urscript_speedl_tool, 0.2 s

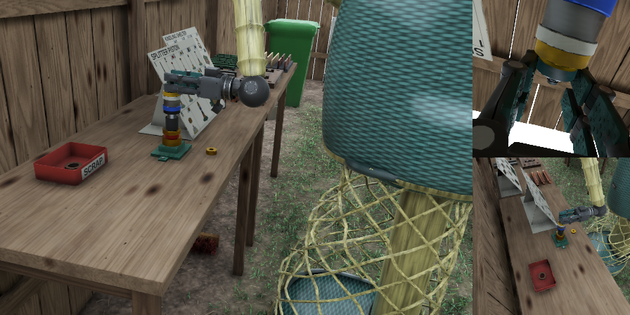R -158 286 1167, -96 0 27, -27 0 -96, 36. Base. Camera 1304, 2 40 92, 100 -6 0

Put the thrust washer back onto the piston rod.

speedl(in_tool([0.014, -0.002, -0.002, 0.00, 0.00, 0.00]), a=5)
rq_move(192)
set_base([0.000, 0.000, 0.00])
